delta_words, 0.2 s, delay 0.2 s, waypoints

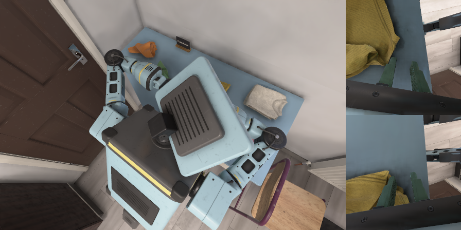R 28 894 291, -19 97 -13, -57 -22 -80, 29. L -107 891 389, -5 97 -22, -88 -15 -46, 29. Base. Camera 1746, -10 92 38, 99 10 0

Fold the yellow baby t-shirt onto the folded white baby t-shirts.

R left 4 up 23 near 7 tipnear 2 tipleft 1 L left 7 up 22 near 5 tipnear 2 cw 3 tipleft 1 B500500500
